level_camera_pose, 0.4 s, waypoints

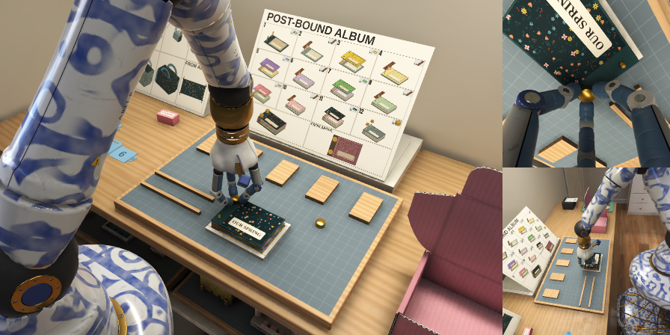R -33 590 635, 0 100 0, -96 0 28, 15, tips 0 -15 146, 15 8 146, -12 7 147. Base. Camera 658, 0 63 78, 100 0 0
R492648409500600500404500528015t500500500i500500500m500500500 B500500500

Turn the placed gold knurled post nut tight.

R492648409501600501465500594001t500510496i488493494m512492493
